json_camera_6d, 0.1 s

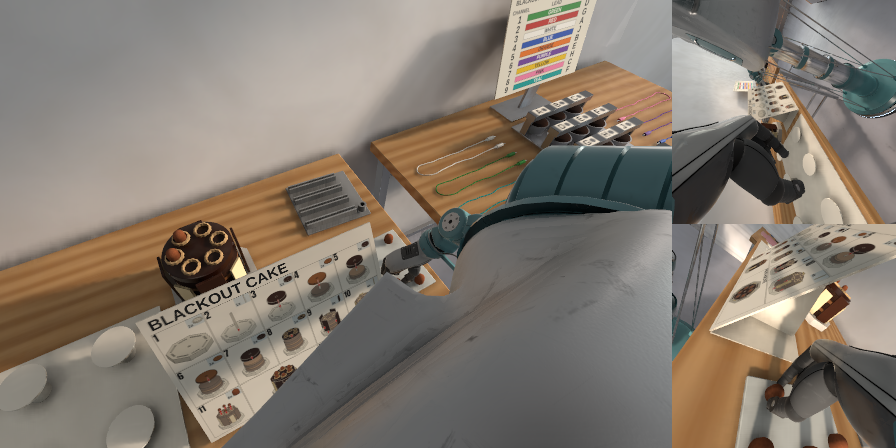R 149 140 815, 0 62 79, -100 -1 1, 9, tips 15 29 125, 15 63 126, 7 44 74. L -539 506 221, -29 22 93, -79 50 -36, 24, tips 15 -20 124, 15 -74 126, 7 -43 74. Base. Head -48 52. Camera 1608, 0 -62 -79
{"right": {"position": [0.149, 0.140, 0.815], "rotation": [-0.010, 0.788, -0.615, -1.000, -0.007, 0.008], "gripper": 0.009, "thumb": [0.015, 0.029, 0.125], "index": [0.015, 0.063, 0.126], "middle": [0.007, 0.044, 0.074]}, "left": {"position": [-0.539, 0.506, 0.221], "rotation": [0.545, 0.838, -0.034, -0.788, 0.498, -0.361], "gripper": 0.024, "thumb": [0.015, -0.020, 0.124], "index": [0.015, -0.074, 0.126], "middle": [0.007, -0.043, 0.074]}, "base": [0.000, 0.000, 0.000], "head": [-0.836, 0.908]}

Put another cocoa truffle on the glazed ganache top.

{"right": {"position": [0.149, 0.140, 0.815], "rotation": [-0.010, 0.788, -0.616, -1.000, -0.007, 0.008], "gripper": 0.000, "thumb": [0.016, 0.036, 0.123], "index": [0.017, 0.055, 0.123], "middle": [0.007, 0.044, 0.072]}, "left": {"position": [-0.539, 0.506, 0.221], "rotation": [0.545, 0.838, -0.034, -0.788, 0.498, -0.361], "gripper": 0.024, "thumb": [0.016, -0.020, 0.124], "index": [0.015, -0.074, 0.125], "middle": [0.007, -0.043, 0.074]}, "base": [0.000, 0.000, 0.000], "head": [-0.835, 0.908]}
